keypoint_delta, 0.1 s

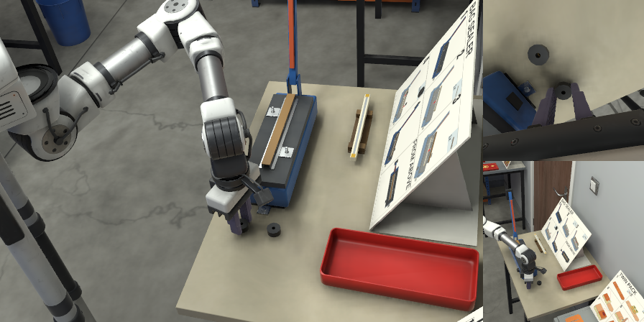R -126 918 784, 0 100 0, -55 0 -83, 25. Base. Camera 941, -9 69 72, 99 14 0

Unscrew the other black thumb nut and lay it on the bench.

R500502501506500509493500489 B500500500
